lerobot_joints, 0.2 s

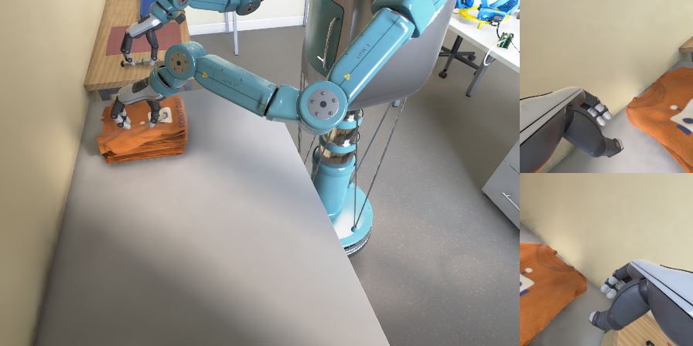R joints 52 24 -40 86 27 -64 35, 639 -154 176, 18 15 -97, 98 7 19, 39, tips 15 20 125, 21 74 126, 4 73 125. L joints 55 26 -43 83 31 -61 33, 647 160 177, 18 -15 -97, -98 11 -19, 39, tips 15 -20 125, 21 -74 126, 4 -72 126. Torso joints 351. Base. Camera 525 844 652, -18 -68 -72, -97 25 0
{"right_j1.pos": 51.9, "right_j2.pos": 24.4, "right_j3.pos": -40.4, "right_j4.pos": 86.1, "right_j5.pos": 26.7, "right_j6.pos": -64.3, "right_j7.pos": 35.4, "right_grip.pos": 40, "right_thumb_x.pos": 14.9, "right_thumb_y.pos": 19.9, "right_thumb_z.pos": 124.8, "right_index_x.pos": 20.9, "right_index_y.pos": 73.9, "right_index_z.pos": 125.6, "right_middle_x.pos": 4.2, "right_middle_y.pos": 73.0, "right_middle_z.pos": 125.5, "left_j1.pos": 54.6, "left_j2.pos": 26.4, "left_j3.pos": -43.3, "left_j4.pos": 83.5, "left_j5.pos": 31.4, "left_j6.pos": -61.0, "left_j7.pos": 33.5, "left_grip.pos": 40, "left_thumb_x.pos": 15.3, "left_thumb_y.pos": -19.7, "left_thumb_z.pos": 124.7, "left_index_x.pos": 21.2, "left_index_y.pos": -74.2, "left_index_z.pos": 125.7, "left_middle_x.pos": 4.0, "left_middle_y.pos": -72.5, "left_middle_z.pos": 125.5, "t1.pos": 350.6, "forward.pos": 0.0, "left.pos": 0.0, "turn_left.pos": 0.0}

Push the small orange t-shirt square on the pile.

{"right_j1.pos": 53.0, "right_j2.pos": 22.0, "right_j3.pos": -40.5, "right_j4.pos": 78.3, "right_j5.pos": 27.1, "right_j6.pos": -58.4, "right_j7.pos": 33.0, "right_grip.pos": 32, "right_thumb_x.pos": 15.4, "right_thumb_y.pos": 24.4, "right_thumb_z.pos": 124.3, "right_index_x.pos": 20.9, "right_index_y.pos": 70.5, "right_index_z.pos": 125.1, "right_middle_x.pos": 4.2, "right_middle_y.pos": 71.1, "right_middle_z.pos": 125.0, "left_j1.pos": 55.6, "left_j2.pos": 23.6, "left_j3.pos": -43.3, "left_j4.pos": 75.2, "left_j5.pos": 32.2, "left_j6.pos": -55.0, "left_j7.pos": 30.5, "left_grip.pos": 37, "left_thumb_x.pos": 15.3, "left_thumb_y.pos": -21.8, "left_thumb_z.pos": 124.2, "left_index_x.pos": 21.2, "left_index_y.pos": -71.7, "left_index_z.pos": 125.7, "left_middle_x.pos": 4.0, "left_middle_y.pos": -71.3, "left_middle_z.pos": 125.6, "t1.pos": 350.6, "forward.pos": -0.1, "left.pos": 0.1, "turn_left.pos": 0.0}
